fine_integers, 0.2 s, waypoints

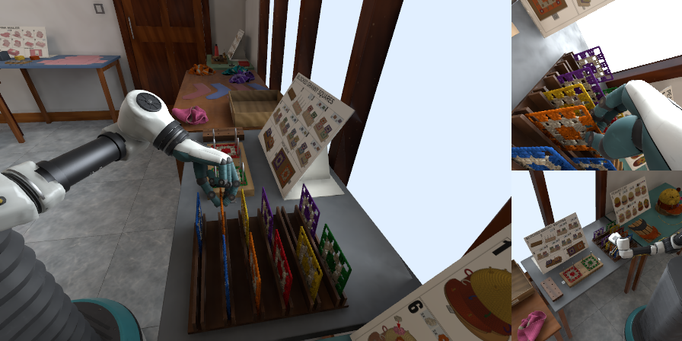R 328 -502 116, -32 -37 -87, 57 -81 14, 1, tips 15 38 124, 24 54 125, 6 55 125, -10 40 61, -21 40 55. Base. Camera -1 -700 445, 78 29 -56, 37 -93 3
32792,-50233,11602,26842,7920,-6178,131,1504,3808,12428,2406,5425,12496,588,5454,12528,-955,3976,6083,-2069,3964,5489,0,0,0

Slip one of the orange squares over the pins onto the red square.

33617,-49720,14553,25469,9258,-7366,0,1617,5138,11964,2258,4795,12244,540,4776,12228,-959,3978,5872,-2078,3935,5349,-1,1,1
